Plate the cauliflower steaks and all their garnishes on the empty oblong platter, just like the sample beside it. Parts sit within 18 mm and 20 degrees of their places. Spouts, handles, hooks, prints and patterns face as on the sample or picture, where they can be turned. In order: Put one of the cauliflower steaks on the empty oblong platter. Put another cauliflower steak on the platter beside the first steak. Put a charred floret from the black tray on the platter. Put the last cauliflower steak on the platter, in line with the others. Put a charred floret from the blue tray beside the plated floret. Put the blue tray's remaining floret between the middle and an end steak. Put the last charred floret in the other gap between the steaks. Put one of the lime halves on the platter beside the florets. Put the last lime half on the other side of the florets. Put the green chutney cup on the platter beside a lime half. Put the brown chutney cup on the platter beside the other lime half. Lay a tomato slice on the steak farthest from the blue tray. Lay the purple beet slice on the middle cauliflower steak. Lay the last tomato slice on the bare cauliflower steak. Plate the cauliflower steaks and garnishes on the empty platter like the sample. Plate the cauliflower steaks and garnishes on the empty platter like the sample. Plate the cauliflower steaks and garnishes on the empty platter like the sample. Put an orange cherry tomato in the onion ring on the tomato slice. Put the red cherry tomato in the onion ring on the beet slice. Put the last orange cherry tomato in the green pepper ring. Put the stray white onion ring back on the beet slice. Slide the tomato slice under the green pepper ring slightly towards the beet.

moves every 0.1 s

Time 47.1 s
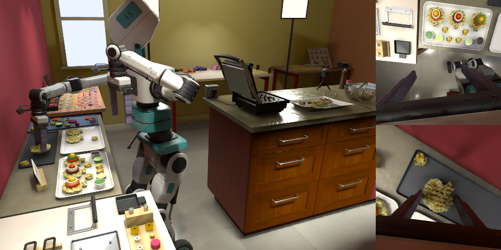C520 R316658582492599493433500574089e336594660 L433601532500600500442500582128e499568520

R514490507500534500500
R516493508500537499500
R517494508500537499500
R517496508500538500500
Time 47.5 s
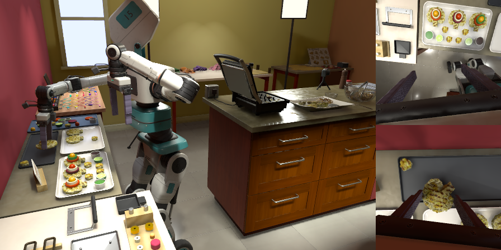C520 R324654586490599499488500599089e335594662 L433601532500600500442500582128e499568520

R517498508500538500500
R517499508500537500500
R517499509500537499500
R517499508500538499500
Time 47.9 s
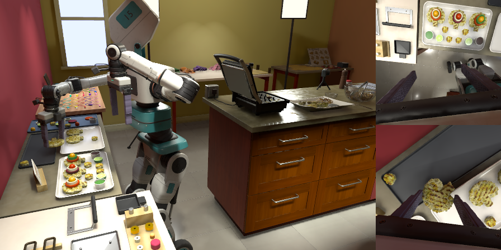C520 R331654589490599504537500593089e335595661 L433601532500600500442500582128e499568520

R517499508500538500500e500499500
R517500508500538500500e499497501
R517500509500538500500e498492502
R517501509500537500500e498493503
